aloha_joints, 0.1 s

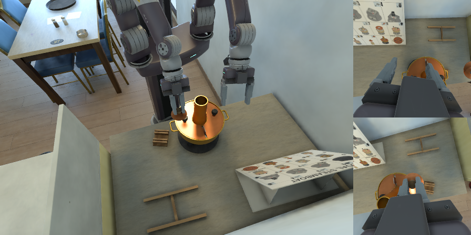R joints -5 -13 42 105 -31 22 49, 451 -202 350, 45 -16 -88, -32 -95 1, 20. L joints -20 18 19 89 12 24 -20, 542 -9 363, 43 -25 -87, -50 -87 0, 78. Torso joints 792. Base. Camera 795 -389 877, -50 26 -83, 52 85 -5
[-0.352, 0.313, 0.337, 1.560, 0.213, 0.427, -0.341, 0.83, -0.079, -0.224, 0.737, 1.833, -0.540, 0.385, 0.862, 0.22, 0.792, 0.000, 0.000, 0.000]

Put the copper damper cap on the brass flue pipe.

[-0.352, 0.307, 0.349, 1.554, 0.215, 0.426, -0.343, 0.83, -0.252, -0.265, 0.701, 1.836, -0.554, 0.507, 1.017, 0.00, 0.793, 0.000, 0.000, 0.000]
